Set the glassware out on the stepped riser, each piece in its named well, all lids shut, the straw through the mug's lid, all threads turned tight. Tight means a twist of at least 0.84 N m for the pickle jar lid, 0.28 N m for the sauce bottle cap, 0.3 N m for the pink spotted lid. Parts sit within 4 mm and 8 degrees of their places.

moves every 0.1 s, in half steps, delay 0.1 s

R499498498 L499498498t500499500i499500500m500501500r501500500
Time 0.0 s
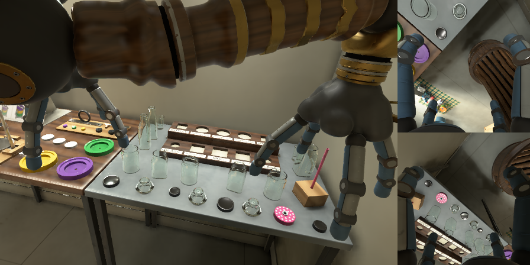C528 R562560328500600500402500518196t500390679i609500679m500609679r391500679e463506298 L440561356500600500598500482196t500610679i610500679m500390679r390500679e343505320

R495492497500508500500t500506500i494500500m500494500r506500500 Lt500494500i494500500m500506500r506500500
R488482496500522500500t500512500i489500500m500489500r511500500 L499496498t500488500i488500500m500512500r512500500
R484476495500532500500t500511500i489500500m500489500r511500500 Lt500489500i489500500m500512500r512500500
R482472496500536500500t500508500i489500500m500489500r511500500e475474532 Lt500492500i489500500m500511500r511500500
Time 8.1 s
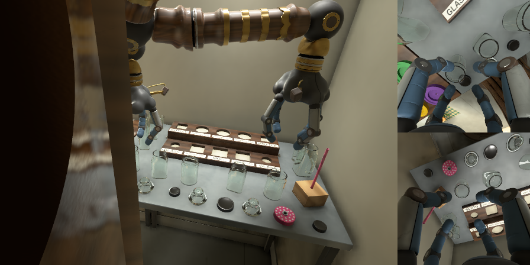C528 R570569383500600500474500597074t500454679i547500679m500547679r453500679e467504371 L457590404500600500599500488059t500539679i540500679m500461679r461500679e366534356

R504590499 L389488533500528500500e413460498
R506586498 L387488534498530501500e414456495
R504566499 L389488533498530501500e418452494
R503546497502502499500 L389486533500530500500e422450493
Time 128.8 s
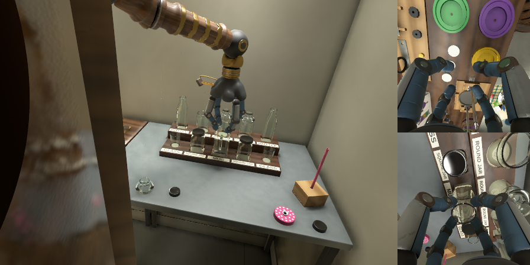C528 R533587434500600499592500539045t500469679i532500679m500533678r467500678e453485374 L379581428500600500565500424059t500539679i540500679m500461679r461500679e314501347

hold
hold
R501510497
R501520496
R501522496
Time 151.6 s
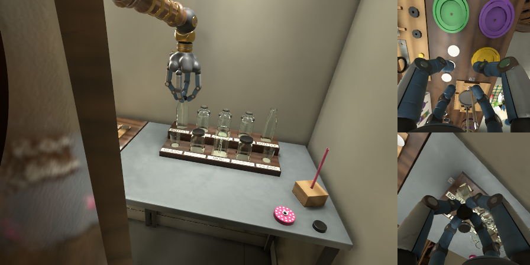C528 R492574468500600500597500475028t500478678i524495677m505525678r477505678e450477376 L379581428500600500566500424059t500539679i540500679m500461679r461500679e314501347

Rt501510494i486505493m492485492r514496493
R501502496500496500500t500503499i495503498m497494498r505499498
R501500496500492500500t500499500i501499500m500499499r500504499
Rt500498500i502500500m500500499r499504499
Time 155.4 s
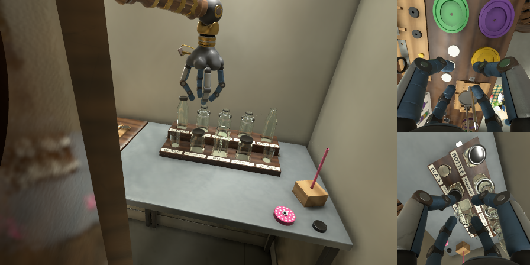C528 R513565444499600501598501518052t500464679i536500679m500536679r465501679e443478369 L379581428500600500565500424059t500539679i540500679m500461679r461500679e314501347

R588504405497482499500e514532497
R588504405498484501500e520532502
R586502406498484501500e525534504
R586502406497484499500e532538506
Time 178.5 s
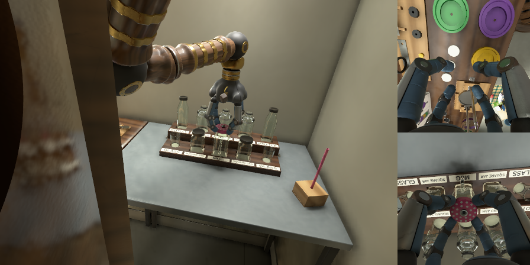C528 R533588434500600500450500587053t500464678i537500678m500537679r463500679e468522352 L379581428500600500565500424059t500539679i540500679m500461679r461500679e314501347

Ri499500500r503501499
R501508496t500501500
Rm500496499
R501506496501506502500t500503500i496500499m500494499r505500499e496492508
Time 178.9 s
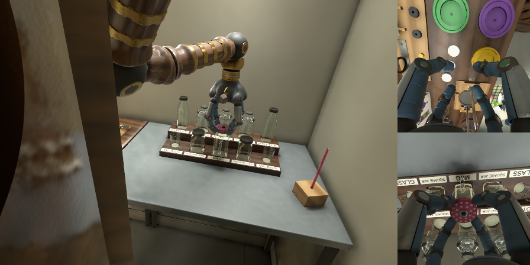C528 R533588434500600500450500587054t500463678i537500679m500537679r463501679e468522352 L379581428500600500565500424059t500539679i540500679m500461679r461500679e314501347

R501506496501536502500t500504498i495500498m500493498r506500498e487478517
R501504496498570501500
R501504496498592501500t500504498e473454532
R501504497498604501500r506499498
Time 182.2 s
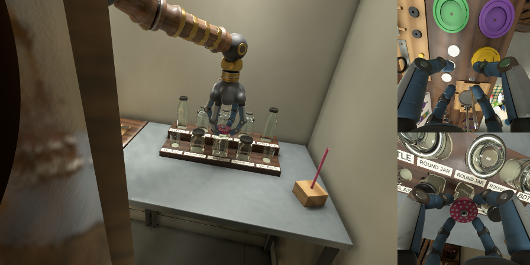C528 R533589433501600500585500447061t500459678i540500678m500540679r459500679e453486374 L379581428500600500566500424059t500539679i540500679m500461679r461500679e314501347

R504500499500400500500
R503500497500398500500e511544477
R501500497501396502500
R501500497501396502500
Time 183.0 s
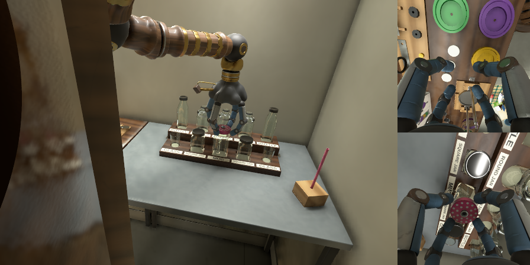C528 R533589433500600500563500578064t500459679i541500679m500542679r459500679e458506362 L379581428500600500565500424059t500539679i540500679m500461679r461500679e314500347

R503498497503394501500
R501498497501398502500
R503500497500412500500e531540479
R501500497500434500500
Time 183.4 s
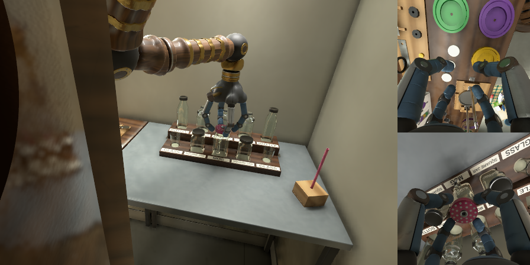C528 R533589433500600500479500598064t500459679i541500679m500542679r459500679e464518355 L379581428500600500565500424059t500539679i540500679m500461679r461500679e314500347

R501500497501466502500
hold
hold
R502500499m500499500r501500500
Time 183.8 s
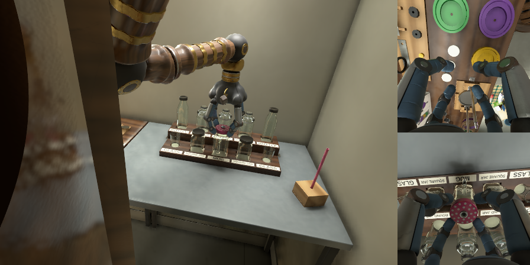C528 R533589433500600500450500587064t500459679i541500679m500542679r459500679e467521353 L379581428500600500565500424059t500539679i540500679m500461679r461500679e314500347

R502502499t500504500i496500500m500495500r505500500
hold
R503500497500506500500t500504500i496500500m500495500r505500500
R501500497500532500500t500504500i496500500m500499500r500500499
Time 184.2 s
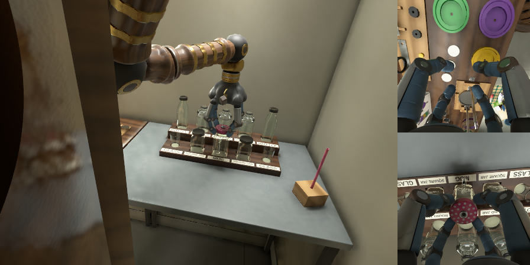C528 R533590434500600500450500587058t500461679i539500679m500538679r461500679e467521353 L379581428500600500565500424059t500539679i540500679m500461679r461500679e314500347

R501500497500564500500t500499500i500501500r501500499e476468523
R501500497500586500500t500503499i495501498m499493498r507499498
R501498497500596500500t500506497i489501496m499487495r513499496e471450533
R501498497500600500500t500510496i486500494m499484493r516499494
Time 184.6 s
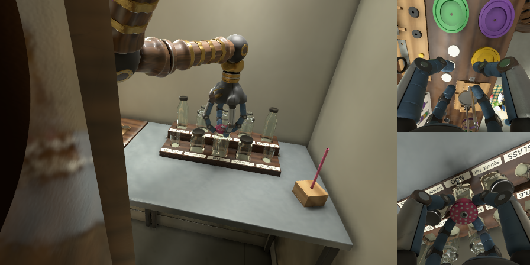C528 R533590434500600500490500600056t500462679i537500679m501538679r462500679e463516356 L379581428500600500565500424059t500539679i540500679m500461679r461500679e314501347

R501498497498602501500
R501498497498602501500r515500494e482448534
R501498496499600498500m499486494
R501498496499600498500e485450530
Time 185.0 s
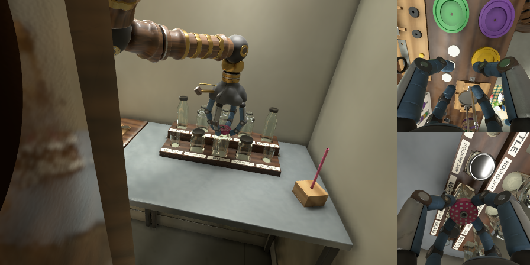C528 R533590434499600500562500578053t500464678i536500678m501536678r464500678e458505363 L379581428500600500565500424059t500539679i540500679m500461679r461500679e314500347

R501498497500602500500
R501498497500602500500
R501498497500600500500e495452529
R501498497500600500500
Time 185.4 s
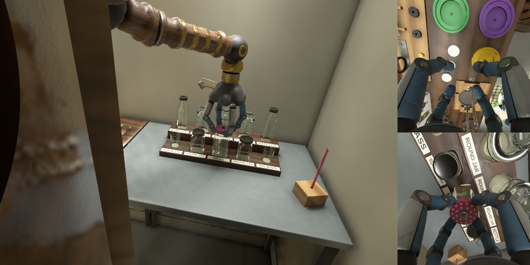C528 R533590434500600500599500513053t500464678i536499678m501536678r464501678e455495369 L379581428500600500566500424059t500539679i540500679m500461679r461500679e314501347

R501498497498602501500
R501498497498602501500
R501498496500602500500e502458525
R501498496500602500500
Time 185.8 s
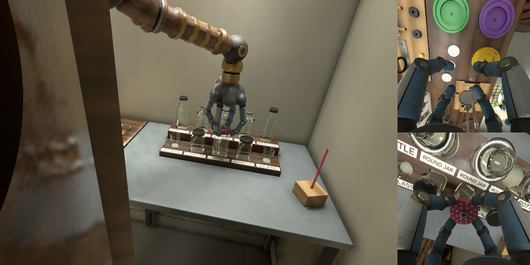C528 R533590434499600500586500449053t500464678i536499678m501536678r464501678e454485375 L379581428500600500565500424059t500539679i540500679m500461679r461500679e314501347

R501498497500598500500i486502495r514498494
R501498497500584500500i486504495m495486495
R501496497498566501500i486507495m492486495r514494495e508474516
R501496497498540501500i486510494m490487495r514492494
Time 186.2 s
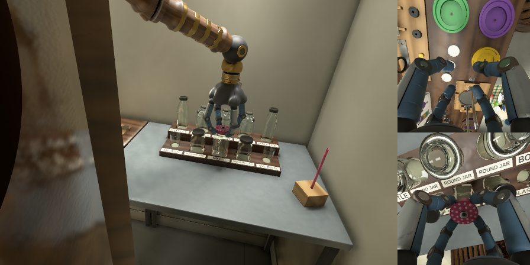C528 R533591434500600501523501403053t500464678i537495678m506536678r464504678e455477379 L379581428500600500566500424059t500539679i540500679m500461679r461500679e314501346

hold
Ri486510494r513491494
hold
Rt500506497i489504496m496490496r510496496
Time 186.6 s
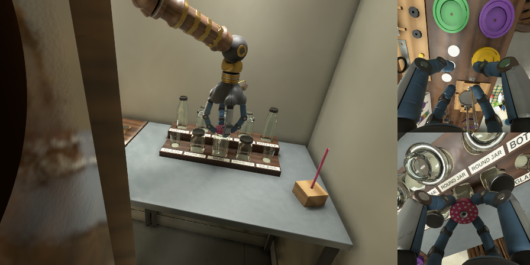C528 R533590434500600500507500400052t500464678i537497678m503536678r465503678e455475380 L379581428500600500565500424059t500539679i540500679m500461679r461500679e314501346

R503498497500498500500t500502499i496502499m499497499r503498499
R501496497500494500500t500499500i500499500m500501500r500501500
R501496497500496500500t500499500i501499500r499501500
Rt500499500i502499500m500502500r498501500
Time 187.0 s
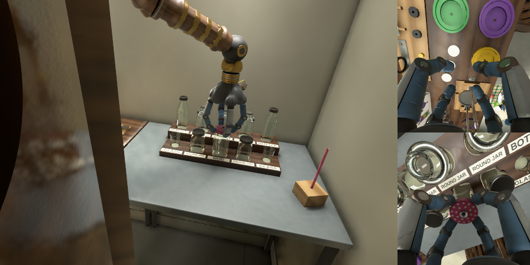C528 R533590433500600500510500401055t500462678i538497679m503537679r464503678e455476380 L379581428500600500565500424059t500539679i540500679m500461679r461500679e314501346

Rt500499500
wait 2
R501500497500502500500t500502500i497504500m497498500r502497500
R501500497500504500500t500504500i495504500m497495500r504497500
Rt500504500i495503500r504497500
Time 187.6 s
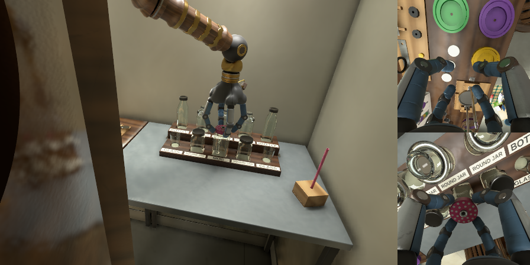C528 R533590433500600500510500401058t500461679i539497679m502538679r462503679e455476380 L379581428500600500565500424059t500539679i540500679m500461679r461500679e314501347

Rt500501500i499501500m500499500r500499500
R501500497500490500500t500503499i494501498m500495498r505499498
R501500497500480500500t500505498i492501497m500493497r507499497
R501500497501476502500
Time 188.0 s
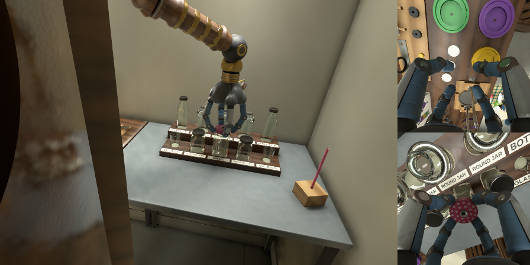C528 R533590433500600500512500401055t500462679i538499679m500537679r463501679e455476380 L379581428500600500565500424059t500539679i540500679m500461679r461500679e314501347

R503500497501478502500i493500497r507500497
R503500497500488500500
hold
hold
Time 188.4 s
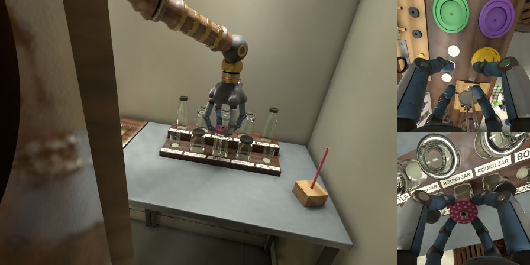C528 R533590433500600500526500403053t500463679i537499679m500536679r464501678e455478379 L379581428500600500565500424059t500539679i540500679m500461679r461500679e314501347

R503496497t500502499i497500499m500497499r503500499
Rt500499500i500500501m500499500r500500501
R502496499i501500500m500501500r499500500
Rt500499500i501500500m500502500r499500500
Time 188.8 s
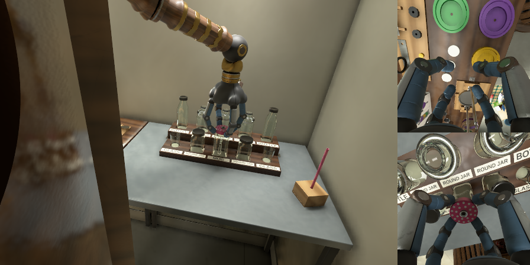C528 R533590433500600500526500403055t500462679i538499680m500537679r463501679e455478379 L379581428500600500565500424059t500539679i540500679m500461679r461500679e314501347

Rt500498500i502500499m500502500r498500499
R501494497t500497500i503500500m500503500r497500500
R501480497t500497500i504500500m500503500r496500500
R501468497t500498500m500503500
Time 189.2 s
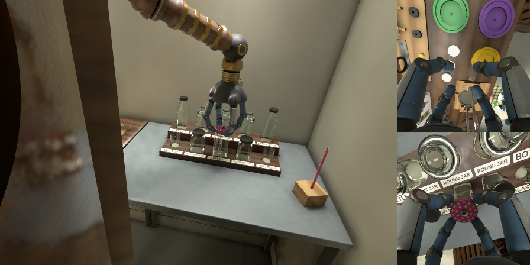C528 R533589433500600500526500403061t500459679i540499679m500539679r461501679e455477379 L379581428500600500565500424059t500539679i540500679m500461679r461500679e314501347

R501466497e495478504
R501468497t500499500m500502500e497480505
R501480497i500501500r499499500e499488504
hold
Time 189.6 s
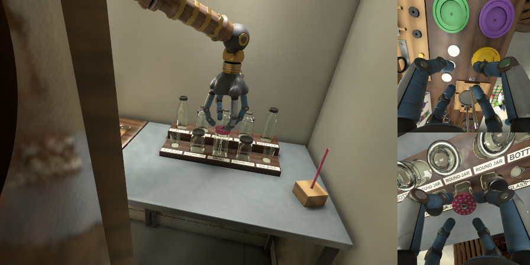C528 R533583433500600500526500403065t500458679i543499679m500542679r458501679e453473379 L379581428500600500565500424059t500539679i540500679m500461679r461500679e314500347

hold
hold
R520494485500488500500t500503500i496500500m500496500r503500500
R544488466500474500500t500509500i491500500m500491500r509500500
R569482447502462499500t500512500i487500500m500487500r512500500
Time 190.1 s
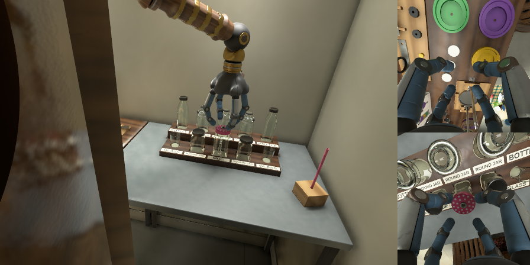C528 R533582433500600500527500404066t500457679i543500679m500543679r458500679e453473380 L379581428500600500565500424059t500539679i540500679m500461679r461500679e314501347

R584480436501452502500t500513500i487500500m500487500r512500500
R592478429501446502500t500512500i488500500m500487500r513500500e542528518
R596478428500446500500t500504499i494500498m500494498r505500498
R596476428500446500500t500502499i497500499m500497499r502500499
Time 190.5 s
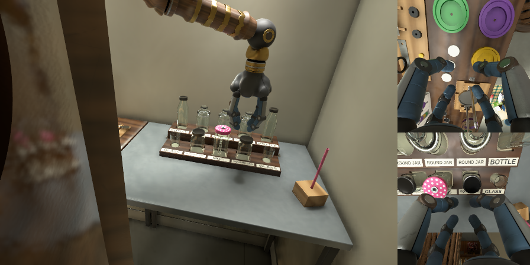C528 R551577419500600500560500420035t500473679i528500680m500528680r471500679e459478382 L379581428500600500565500424059t500539679i540500679m500461679r461500679e314501347

R595478426500444500500t500501499i498500499m500498499r501500499
R595476426500444500500t500505499i494500498m500494498r506500499
R595478426500444500500t500501501i499500501m500499501r500500501e570544514
R596478428500444500500t500499500i499500500m500499500r499500500
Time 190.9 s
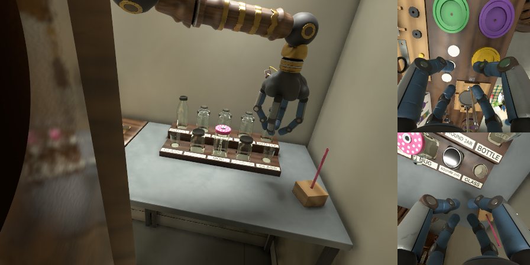C528 R571572404500600500587500451027t500477678i523500678m500523678r476500678e471488384 L379581428500600500565500424059t500539679i540500679m500461679r461500679e314501346

R594478428500446500500t500502499i496500498m500496498r504500498
R590480430500448500500t500501500i499500500m500499500r501500500
R581484439500452500500t500504499i496500498m500496498r505500498
R559498455500466500500t500503498i496500498m500496498r504500498
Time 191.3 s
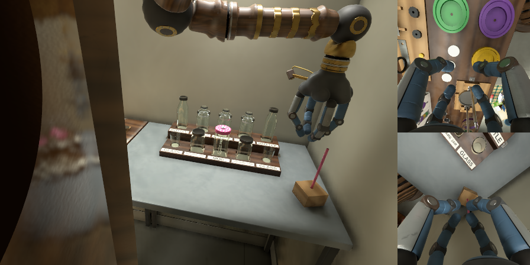C528 R592567389499600500600501490022t500478678i520500677m500520677r478500677e489498386 L379581428500600500565500424059t500539679i540500679m500461679r461500679e314501346

R535512473499480498500t500499501i503500501m500503501r499500501
R515510487t500497502e511506496
R504502494500498500500r497500503
hold
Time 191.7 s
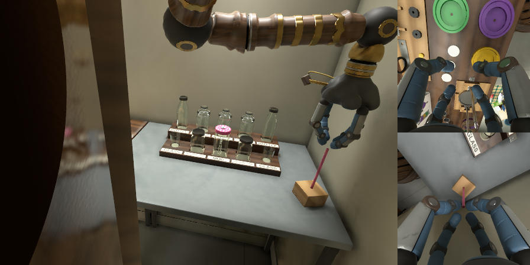C528 R600568382500600500600500508023t500478678i521500678m500521678r478500678e497503385 L379581428500600500566500424059t500539679i540500679m500461679r461500679e314501346

hold
R503510495t500503500i498500501m500498501r503500500
R503522495t500505500i496500501m500496501r506500500
R503534495t500505500i495500500m500495500
